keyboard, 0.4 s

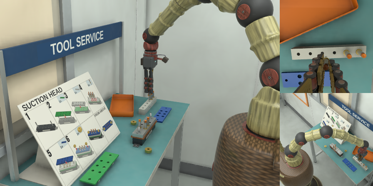R 63 498 1456, 1 100 -2, 34 1 94, 8. Base. Camera 605, 1 34 94, 100 -3 0

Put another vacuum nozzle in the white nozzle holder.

> d2 f7 w16 x8
